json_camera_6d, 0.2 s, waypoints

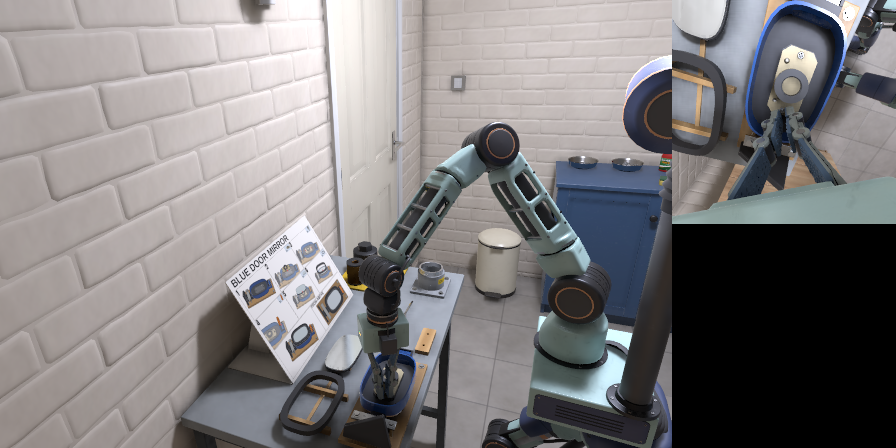R 106 357 1001, 6 92 39, 98 -12 13, 8. Base. Camera 1601, -6 -92 -40
{"arm": {"position": [0.106, 0.357, 1.001], "rotation": [-0.170, -0.376, 0.911, 0.983, -0.124, 0.132], "gripper": 0.008}, "base": [0.000, 0.000, 0.000]}

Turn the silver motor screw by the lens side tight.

{"arm": {"position": [0.098, 0.357, 1.003], "rotation": [0.644, -0.341, 0.685, 0.762, 0.216, -0.610], "gripper": 0.007}, "base": [0.000, 0.000, 0.000]}
